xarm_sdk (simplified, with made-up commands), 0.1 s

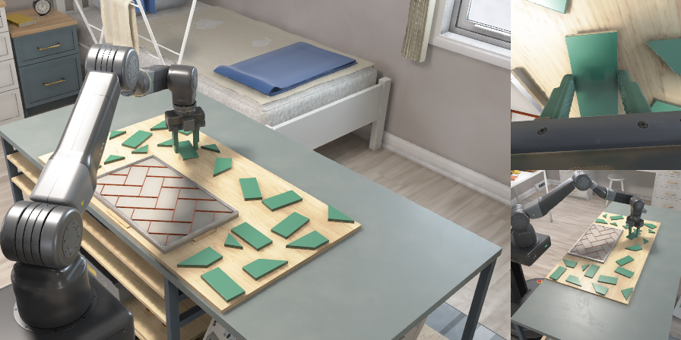R 683 368 46, 0 0 -100, 93 -37 0, 49. Base. Camera -306 -950 970, 60 61 -52, 73 -68 3
arm.set_servo_cartesian([683.5, 367.9, 46.2, 179.9, 0.1, 68.2])
arm.set_gripper_position(382)
base.move(0.0, 0.0, 0.0)

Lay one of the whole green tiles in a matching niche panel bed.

arm.set_servo_cartesian([662.3, 349.6, 63.8, 179.9, 0.2, 65.6])
arm.set_gripper_position(354)
